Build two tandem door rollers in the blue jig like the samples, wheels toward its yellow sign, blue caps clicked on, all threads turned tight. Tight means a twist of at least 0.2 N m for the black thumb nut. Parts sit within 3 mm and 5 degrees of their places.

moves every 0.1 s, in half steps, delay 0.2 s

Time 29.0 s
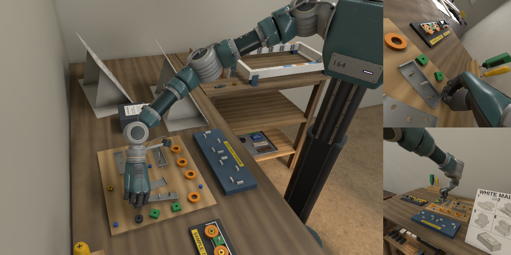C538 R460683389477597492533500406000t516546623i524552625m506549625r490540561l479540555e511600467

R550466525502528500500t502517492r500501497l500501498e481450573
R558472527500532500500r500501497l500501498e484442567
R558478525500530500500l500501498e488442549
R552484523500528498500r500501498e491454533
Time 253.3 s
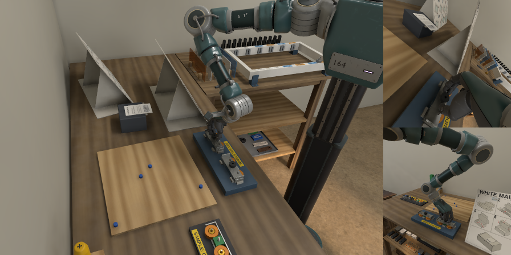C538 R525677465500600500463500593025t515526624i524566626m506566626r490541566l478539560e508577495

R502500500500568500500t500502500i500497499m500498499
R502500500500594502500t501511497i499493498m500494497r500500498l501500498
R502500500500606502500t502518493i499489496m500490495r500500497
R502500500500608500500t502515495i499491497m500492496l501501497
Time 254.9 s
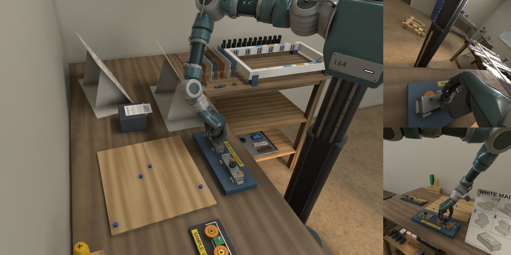C538 R525678466501600500593500462018t515530624i524563626m506563626r490542556l478541551e518566518

Rt501502499r500500502l501499502
Rr500499503l500499502
Ri499497499m500498499r500500502
R502500502500502500500t500501500i500499500m500499500r500500499l500500499
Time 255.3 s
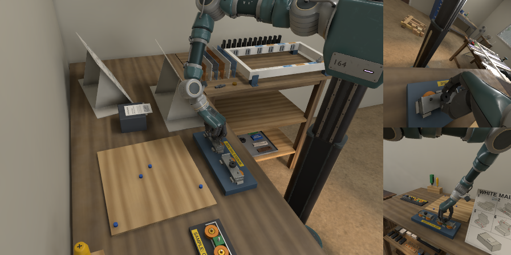C538 R525678466500600500592500462019t515529624i524563626m506563626r490541559l478540553e518566518

R502496502500506500500t500500501i500501500m500501500
R504496502500506502500t500499500i500501500m500501500l500501499
R504496500500498502500t500498500i500502500m500501500
R506496501498462500500t500497500i500502500m500501500
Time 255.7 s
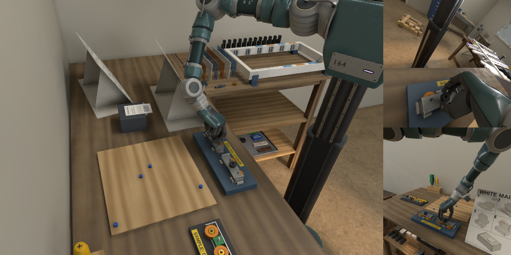C538 R524677466500600500591500458022t515529624i524565626m506566626r490542558l478541552e519565519

R504498498498420500500t500496500i500503500m500503500
R504500498500396500500t500498500m500503499
R504500496502392500500i500503499r500500501l501500501e469528445
R504498498500392500500r500500503l501498503
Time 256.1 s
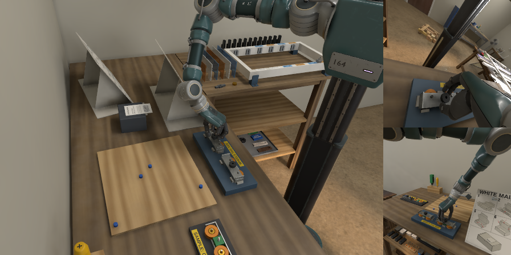C538 R525677466500600499600500501028t515525624i524568626m506568626r490542558l478541552e515569514

R504498498500392500500i499501500r500499504l500499503
R506500501502392500500t500499500
R504500500502394500500m500499500l501498503e482518454
R504500500500394500500i500499500r500500502l501499503
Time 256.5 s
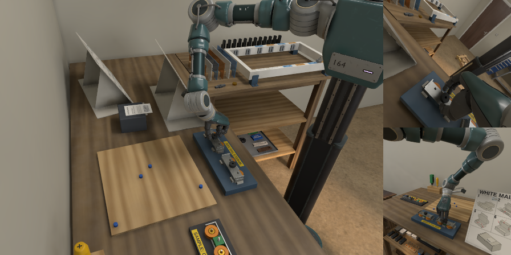C538 R525677465500600500572500569029t515525624i524570626m506570625r490541561l478540555e510574504

R504498498500394500500l501499503
R506498501500392500500r500500502
R504500500500396500500r500500502e493504483
R504500500500412500500r500500502l500500501
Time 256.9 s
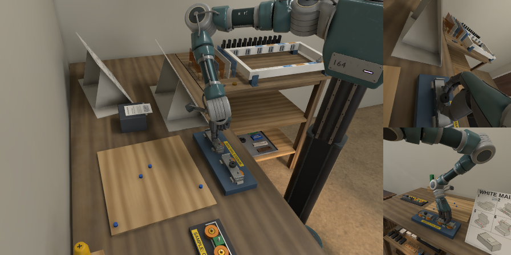C538 R525677465500600500495500600029t515525624i524569626m506569625r490541564l479539558e508577497

R504500498500432502500r500500502
R504498500500460502500
Re498494500
hold
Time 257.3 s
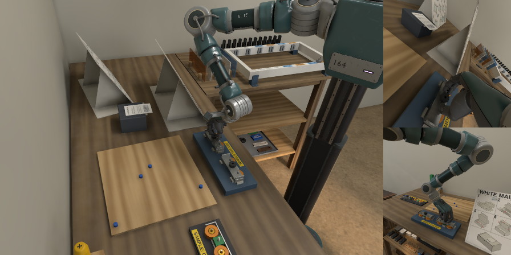C538 R526677465500600500455500589029t515525624i524569626m506569625r490541566l479539559e508578496

R502500498
Rt500501501i500496500m500497500
R502502498500506500500t500504501i500494500m500495500
R502502498500514500500t500504500
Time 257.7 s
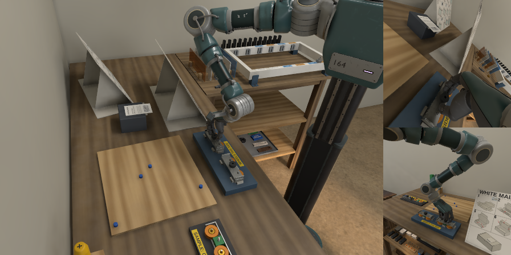C538 R525677465500600500456500590027t515525624i524567626m506567625r490541566l479539559e507577495

R502500498500526500500t500502500i500498500m500499500
R502500498500542500500t501507498i499496499m500498499r500500499l500501499
R502500498500572500500t501512496i499493497m500495497r500500497l501501498
R502502500500600500500t501508498i499495498m500496498l501501497
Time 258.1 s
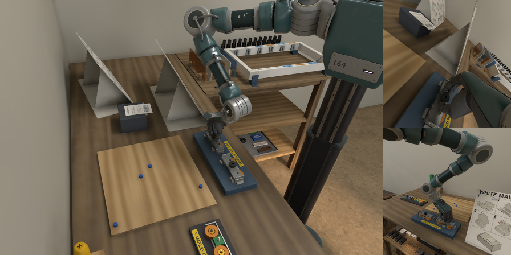C538 R525677465500600500472500596021t515528624i524565626m506565625r490541566l479539559e507577495

R502502500500614500500t501509497i499494498m500496498r500500497
R502500500500618500500t502514496i499492498m500494498r500500497l500500498
R502502500500618500500t503520493i498489496m500491496l500500498
R502502502500618500500t503523492i498487496m500489496r500500497l500500498
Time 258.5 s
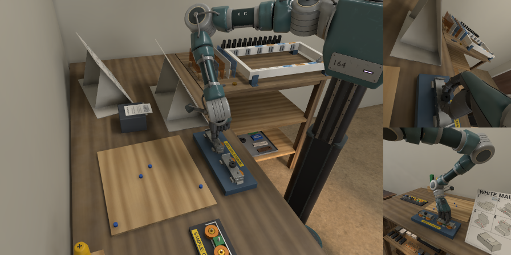C538 R525678465500600500555500584019t514531623i524564625m506564624r490541562l479540556e509576499

R502502502500618500500t503524491i498486495l500501498
R502502502500618500500m499489496r500500497l500501498
R502502500500616500500t504523492i497487496l500501498
R502502500500614500500t504521492i497488496m499490496r500501498l500501498
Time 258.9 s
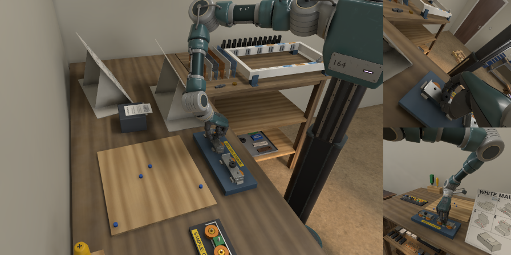C538 R525678465500600501597500525017t514531623i525563625m506564624r490541559l479540553e513572510

R502502500500598502500t503519494i497489497m500491497
R502500502500578502500t502517494m500493497r499501499l500501499
R502500500498544502500t501516495i498489497r499501499
R502502500t501515495
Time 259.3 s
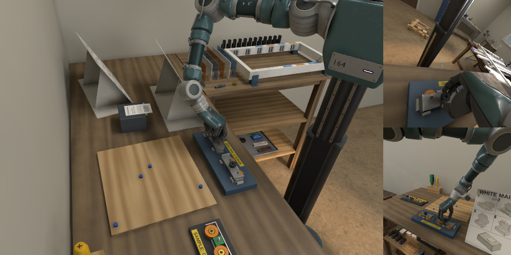C538 R524678466500600501588500453017t516532623i524564625m506564624r490542557l478542551e518566519

Rt500514496i498489497m500494498r500501499
R502502500500498500500i498490497r500501499
R502500500500500500500t500510497i499492498m500496499
R504500500500502500500t500504499i500497499m500498499
R506498503500506502500t500499500i500501500m500500499r500499500
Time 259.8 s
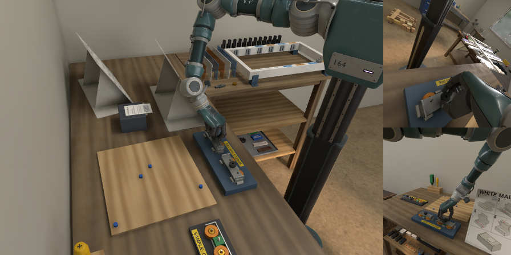C538 R525678466500600500587500450018t516531624i524564625m505564624r490543556l478542551e519565520

R506496503500508502500t500499500m500501500
R504494500500500500500t500498500i500502500m500502500
R506496499500458500500t501498500i500502500m500502500
R506498499500414500500t501498500i500502500
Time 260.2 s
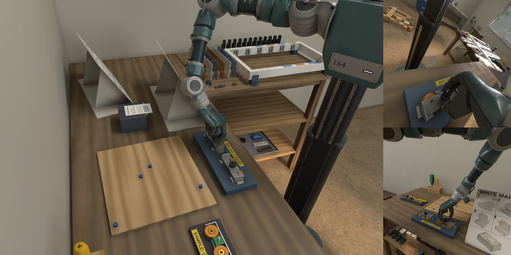C538 R525678466499600500584500446021t515529624i524566626m505566625r490542556l478542551e520564521

R504500496500390500500e465536445
R502500496500384500500m500499500
R500498496500382500500m500499500
R504498500502382500500t499500500i500501500r500500501l500500501
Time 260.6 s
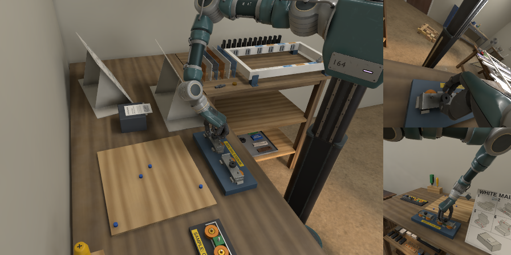C538 R525677466500600500600500501026t517527624i524568626m505567624r490542556l478542551e514570512

R504498500500382500500t499499500m500501500r500498503l501498503e475522442
R504500500500382500500m501502501r500499506l500499503
R504500498500382500500t499499501
R506500501502382500500r500500504l500500502
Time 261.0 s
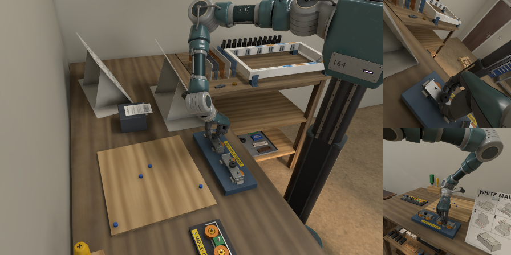C538 R525677465500600499567500574026t516526624i524569626m505567624r490541558l478541553e509574502

R504498500502384500500t499499500r500500503
R504498500500388500500m500501500l500500502
R504498500500408500500r500500502l501498503e497502488
R506500501500430500500r500500502e490486481
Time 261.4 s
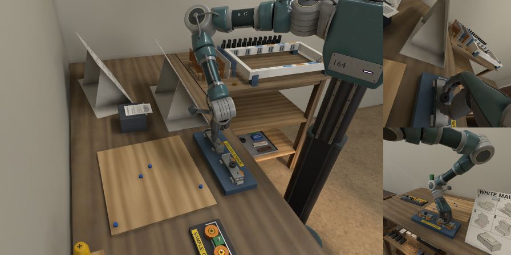C538 R525677465500600500482500598028t515525624i524569626m506568625r490540564l478540556e508578496

R504500500500454502500l501499503e487480471
R502498500500478502500
hold
hold
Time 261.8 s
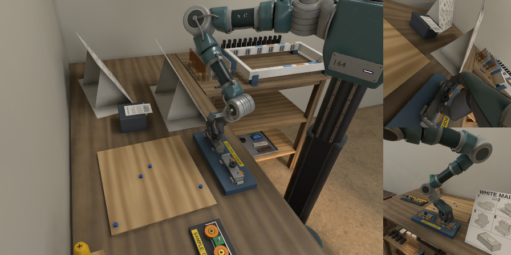C538 R526677465500600500448500586029t515525624i524569626m506569625r490540566l479539559e506575492

hold
R504500500500500500500
Rt500502501i500496500m500497500
R504500498500506500500t500504501i500494500m500495500
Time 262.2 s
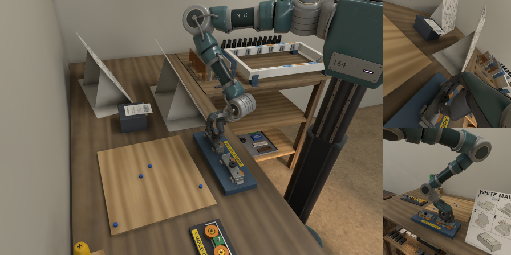C538 R526677465500600500448500585029t515525624i524569626m506569625r490540566l479539559e506575492

R504502496500514500500t500504500m500495500
R502502496500526500500t500505499i499497499m500498499
R502500498500542500500t501512496i498493498m500495498r500500498l500500498
R502500500500572500500t502515495i498491497m500494497r500500497
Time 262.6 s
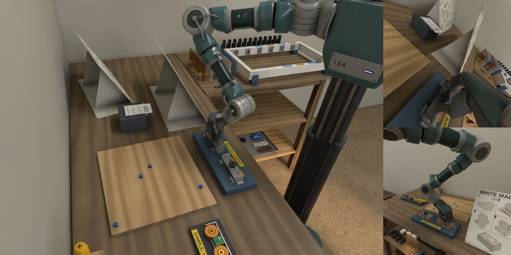C538 R526677465500600500459500591021t515530624i524565626m506565625r490540566l479539559e506575491

R502502500500600500500t503518494i498489497m499491497l501500497
R504502500500614500500t502512497i499492498m499494498r500500497
R504502500500618500500t502515495i499490497m499493497r500500497l501501497e509488533
R504502500500618500500t502517494i499489496m500493497
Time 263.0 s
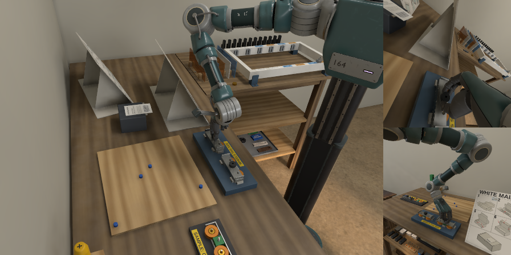C538 R525678465500600500528500596018t515531624i524565625m506563624r490540562l479539556e507575495

R502502500500618500500t502519494r500500497l500500498
R504502502500618500500t502517494i498490497l500500498
R504502502500618500500r500501497l500500498
R504502502500618500500
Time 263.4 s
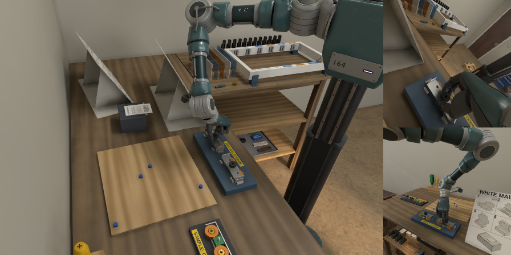C538 R525678465500600500585500553017t515531624i525564625m506563624r490540560l479540554e510572504

R504502502500614500500
R504502502500598500500m500494498r499501498l500501499
R504502502500578502500
R504502502498546502500
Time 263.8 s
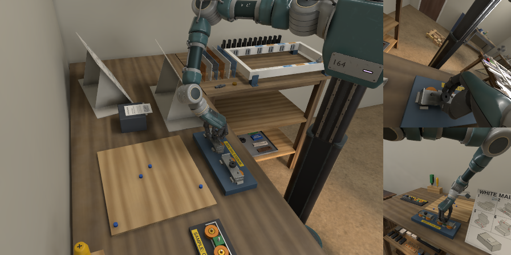C538 R525678465500600501597500477017t515531623i524564625m506563624r490541557l479540552e516567516

hold
Rr500502499l500501499
R504502500500498500500
Rt501513496i498493498m500495498r500501500
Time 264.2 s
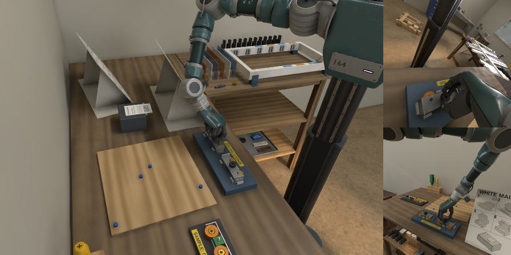C538 R525678466500600500590500457017t515531623i524564625m506563624r490543556l478542551e518565519

R504500500500502500500t500504499i499498499m500498499r500499500l500499501
R504498502500506500500t500499500i500501500m500501500
R504496502500508500500t500499500m500501500r500499500
R504496502500500500500t500498500i500501500m500502500
R506496501500462500500t500498500i500502500m500502500
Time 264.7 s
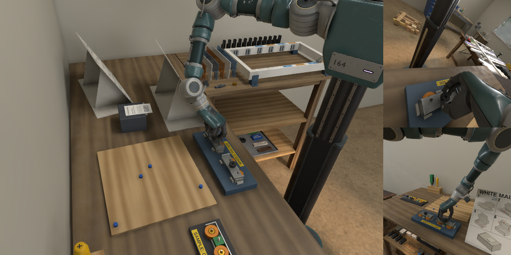C538 R525678466500600500588500453021t514529623i525566625m506565625r490542556l478541552e519565520

R506498499500422502500
R504500496500400502500e465524445
R502500498500394500500
R500498498500392500500
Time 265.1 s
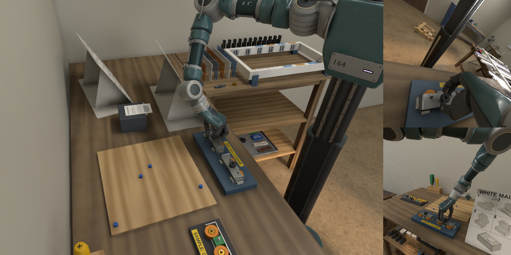C538 R525677466500600500600500504025t515527624i524568625m506567625r490542556l478541552e515568514

R504500498502394500500t500499500r500499502l501500501
R504500498500394500500i500501500m500501500r500499504
R506498501500394500500t501498500i499501500m500502500l501499505e480514450
R506498501500394500500t501498501r500499506
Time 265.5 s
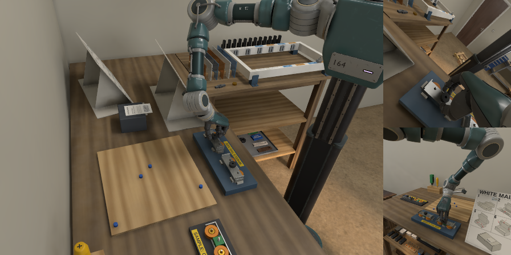C538 R525677465500600499570500571026t514527623i524568625m506567625r490541559l478541553e510572503

R504498498500394500500l500499503
R504500500502396500500r500500504l500500502
R504500500500398500500r500500502l500500502
R504498500500412502500r500500502e496504482
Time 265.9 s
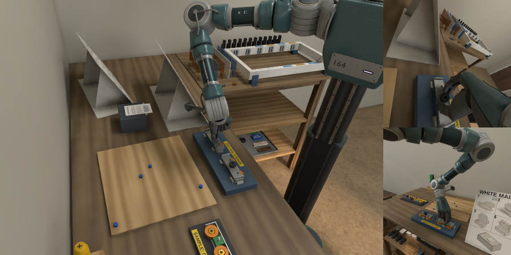C538 R525677465500600500503500600029t515525624i524569625m506569625r490540564l478540557e507575495

R504498500500432502500l500500502
R502500498500462502500
R502500500500486500500
hold
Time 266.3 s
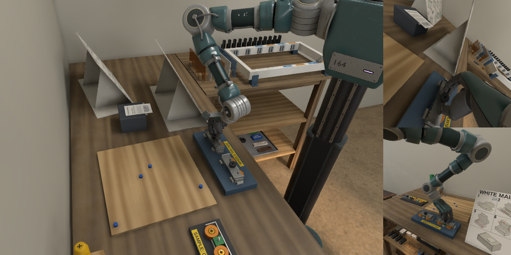C538 R526677465500600500462500593029t515525624i524569625m506569625r490540566l478540559e506575492

Rm500500501l501499500
Rt500503500i500498500m500498501
R502500500500506500500t500505500i500495500m500496500
R502500500500514500500t500505500m500494500
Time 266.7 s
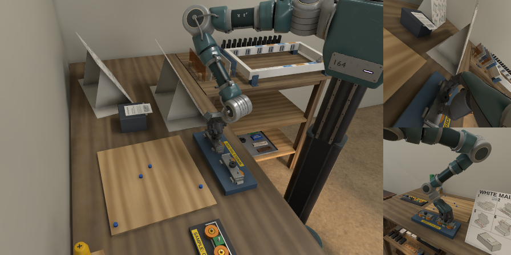C538 R525677465500600500463500593027t515526624i523568625m506568626r490540566l479539559e506575492

R502500500500526500500t500505499i500498500m500497499
R502500500500542500500t501516495i499494498m500493497r500501498l500501498
R502500500500568502500t503526491i498489496m499489495r500500497
R502500500502594502500i498489496l501500497
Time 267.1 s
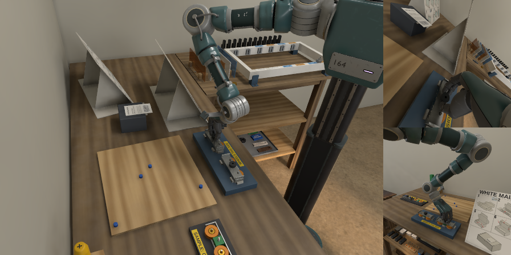C538 R525677465500600500479500598020t514529624i524565625m506565625r490540565l479539559e506575493

R502500502502606500500i499489496m499488495r500500497l501500498
R504502502500610500500t504522492i499489497r500500497l501501498
R504502502500610500500t504521493i499490497m500490496l500500498e512484541
R504502502500608500500t504519494i498491498r500500497l500500498
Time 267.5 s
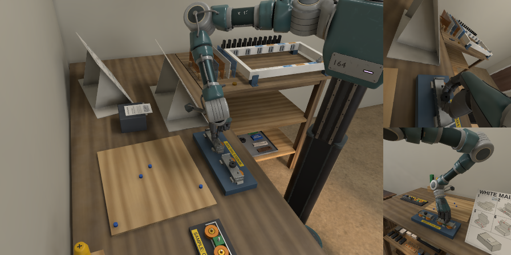C538 R525678465499600501556500583017t514531624i524563625m505563624r490540561l479540555e508574498

R504502502500608500500t504518494i498492497m501493497l500500498
R504502502500608500500t504515495i498493498m501494498r500501497l500501498
R504502502500610500500t503514496i499494498l500501498
R502502502500606502500t503513496m500495498r500501498l500501498
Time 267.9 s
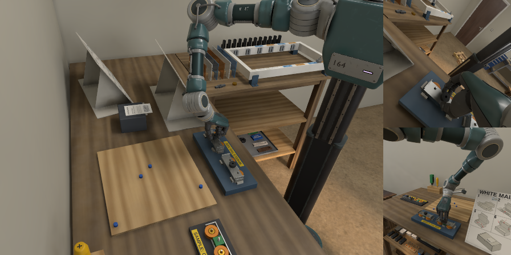C538 R525678465500600501595500530017t514531624i524563625m506563624r490540559l479540553e512571508

R502502502500592502500
R504502502498572502500r499501499l500501499
R504502502498540500500t504515496i498493498m499493498
R504502502500514500500t504516495i498492498m499492498r499501499
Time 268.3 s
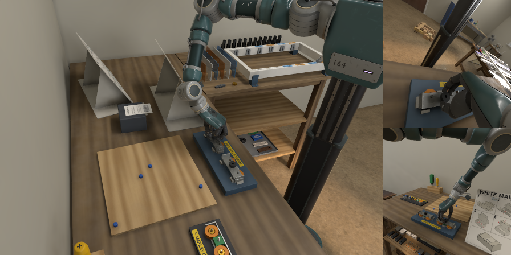C538 R525678466500600501594500465018t514531624i524564625m506564624r490541557l478541551e517566518

Rt504517494m500491497r500502499
Rt504516495i498491497
Rt502512497i499493498m500494498r500501500
R506500503500502500500t500504499i500498499m499498499r500499500
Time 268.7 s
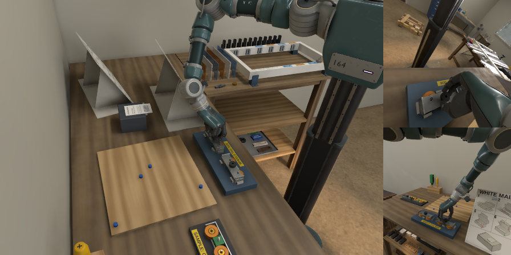C538 R524678466500600501591500459017t515531624i524564625m506563625r490543556l478542551e518566519

R506500503500506500500t500499500i500501500m499500500
R504498502500508502500t500499500i500502500m500501500
R504496500500500502500t501498500i500502500m500502500
R504496500498464500500t501498500i500503500m500502500
R506498499498422500500t500498500m500502500
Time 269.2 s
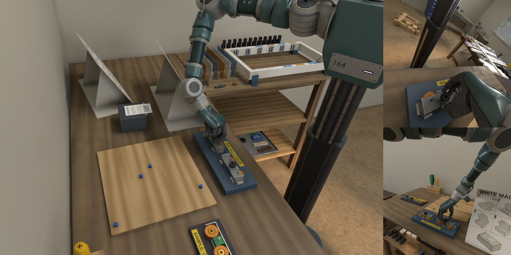C538 R524678466500600501589500455021t514529624i524566625m505565625r490542556l478542551e519565520

R504500496500400500500i500501500m500502500e465524445
R502500496500394500500m500501500
R502498496500392500500
R504500500500392500500t500499500r500499502l500499502
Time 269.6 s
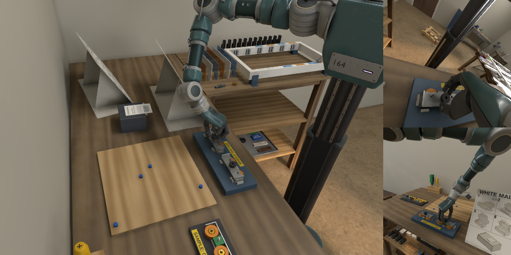C538 R525677466500600500600500505026t515527624i524568625m505568625r490542556l478542551e513569511

R504500500500394500500m501500500r500500504l500498504
R504498498500394500500e480514450
R504498498500394502500t500499500m501501500r500500504l501499504
R504498498500396502500t500499500r500500502l501500502
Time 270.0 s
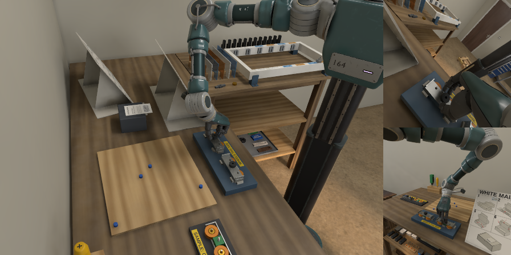C538 R525678465501600500569500572027t515526624i524568625m506568625r490541559l478540554e509573501

R504500500500396500500i499501500r500500502l501499502
R504500500502398500500r500500502l500500502e491506471
R504498500500412502500
R502498498500432502500r500500502l500500502
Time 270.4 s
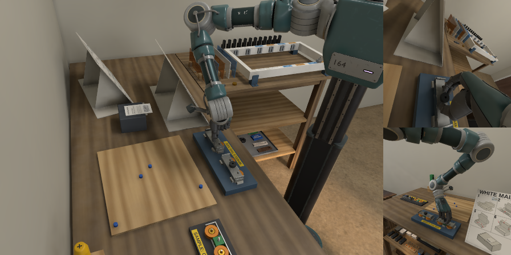C538 R525677465501600500501500600028t515526624i524568625m506569625r490542562l479539557e507575494

R504498500500462500500r500500502
R504500500500486500500
Rr500499501
Rr500499501
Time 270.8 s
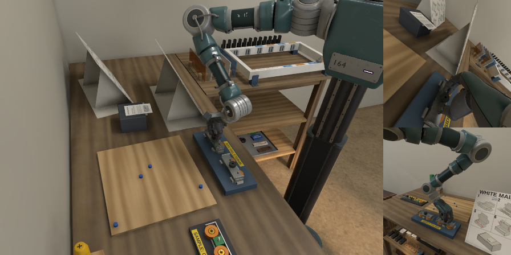C538 R526677465500600500461500592028t515526624i523569625m506569625r490541565l478539559e507576493

Rt500502500i500499500m500497500r500499501
R502500500500506500500t500504500i500496500m500495500
R500500498500514500500m500495500
R500500498500526502500t500503500i500496500l500500501
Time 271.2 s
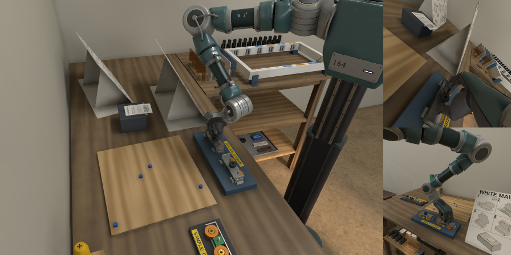C538 R526677465500600500463500593023t515528624i523567625m506566625r490540566l478539559e506576493

R502500500500542502500t501505499i500498500m500497499
R502502500500568500500t502517495i499493498m499491496r500500498l501500498
R502502500500592500500t503524491i499489496m499487494r500500497
R502502500502606500500t503522492m499489495
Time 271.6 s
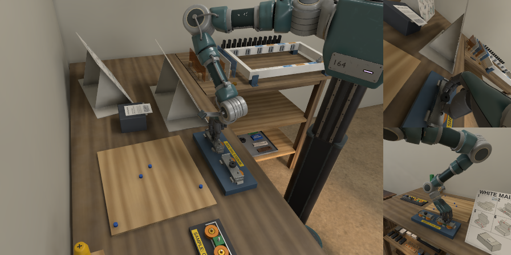C538 R525678465500600500500500600018t515531624i523565625m506564625r490540565l479539559e507576494

R502502500500610500500t503523491i498489496m500488495r500500497l501500497
R502502502500610500500t503525490i498488496m500487495r500500497
R502502502500608500500t503525490i498487496m500486495e514480543
R502502502500608500500t503524491i498488496m500487495r500500497l500500498
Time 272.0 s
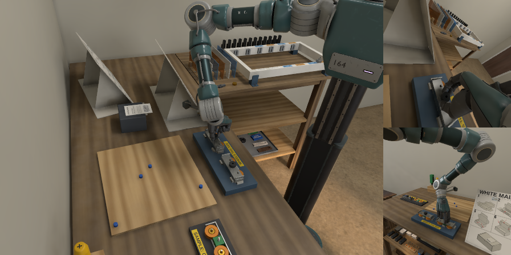C538 R525678465500600500563500578017t515532623i524564624m506563624r490540562l479539556e509574500

R502502502500608500500t502522492i498489497m499488496l500500498
R504502502500608500500t502520493i498490497m499489496r500501497l500500498
R504502502500606502500t502517494i498491497m499490496l500501498
R502502502500592502500t501516495i498492498m500492497r500501498
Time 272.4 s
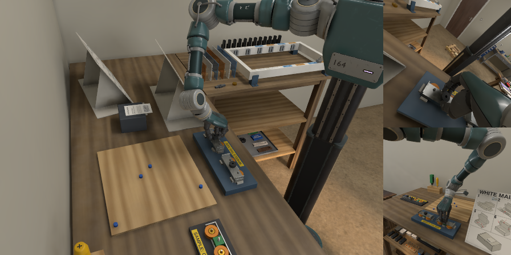C538 R525678465500600501599500512017t515532623i524564625m506563625r490540559l479539553e513570510

R502502502498572502500t501514496i499493498r499501498
R502502500498542500500t501513496m500492497l500501499
Rr499501499
Rr500502499l500501499
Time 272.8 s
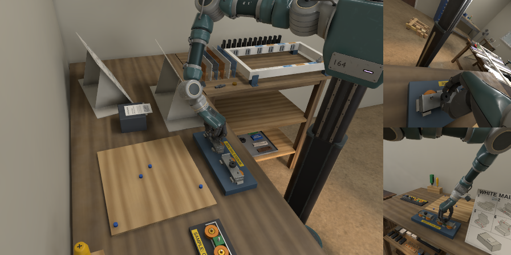C538 R525678466500600500592500460017t515531624i524564625m506563625r490541556l478541551e518566518

hold
R504502500500498502500t501511497i499494499m500494498r500501500
R504500500500502502500t500504499i499498499m500498499r500499500
R504500502500504502500t500499500i500501500m500501500
R506498503500506500500t500499500i500501500m500501500
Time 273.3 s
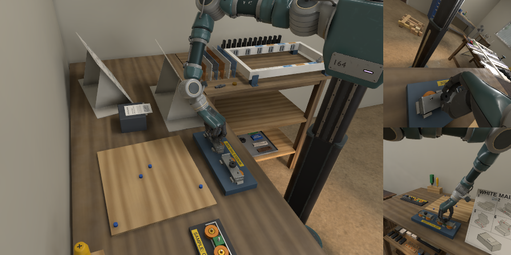C538 R524678466500600500591500459018t515531624i524565625m506564625r490543556l478541551e518566519

R506496501500500500500t500498500i500502500m500501500
R506498501500464500500t500498500i500502500m500502500
R504498498500422500500t500498500i500502500
R502500496500398500500i500501500
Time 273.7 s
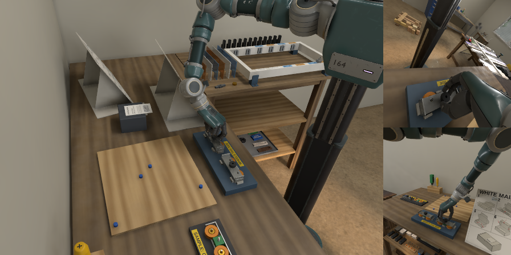C538 R525678466500600500593500464023t515529624i524567625m506566625r490542556l478541551e518566519

R502500496500394500500i500499500e467522443
R504498496500394500500i500499500
R504498498500394500500
R506500501500394500500t500499500m500501500r500499504l500499503
